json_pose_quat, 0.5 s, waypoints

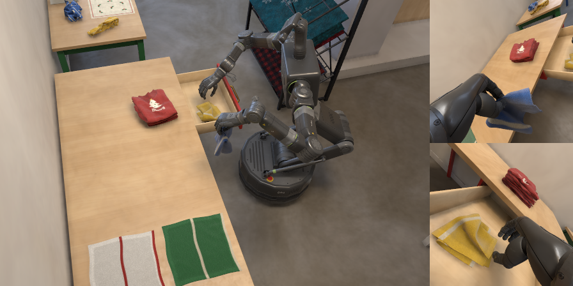R 512 -65 742, 12 7 -99, 84 53 14, 36, tips 15 22 124, 21 73 125, 4 73 125, -13 74 121, -28 76 109. L 445 430 1022, 13 -4 -99, -95 29 -14, 0, tips 14 -44 122, 16 -59 125, 4 -59 126, -12 -53 122, -28 -54 110. Base. Camera 563 1588 2383, -4 -62 -78, -100 0 6
{"right": {"position": [0.512, -0.065, 0.742], "rotation": [0.034, 0.483, 0.873, 0.061], "gripper": 0.036, "thumb": [0.015, 0.022, 0.124], "index": [0.021, 0.073, 0.125], "middle": [0.004, 0.073, 0.125], "ring": [-0.013, 0.074, 0.121], "little": [-0.028, 0.076, 0.109]}, "left": {"position": [0.445, 0.430, 1.022], "rotation": [0.039, -0.594, 0.801, -0.056], "gripper": 0.000, "thumb": [0.014, -0.044, 0.122], "index": [0.016, -0.059, 0.125], "middle": [0.004, -0.059, 0.126], "ring": [-0.012, -0.053, 0.122], "little": [-0.028, -0.054, 0.110]}, "base": [0.000, 0.000, 0.000]}

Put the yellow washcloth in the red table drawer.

{"right": {"position": [0.509, -0.067, 0.683], "rotation": [0.037, 0.557, 0.828, 0.051], "gripper": 0.037, "thumb": [0.015, 0.021, 0.124]}, "left": {"position": [0.445, 0.429, 1.022], "thumb": [0.020, -0.073, 0.105], "index": [0.020, -0.037, 0.116], "middle": [0.005, -0.046, 0.120], "ring": [-0.012, -0.052, 0.122]}}
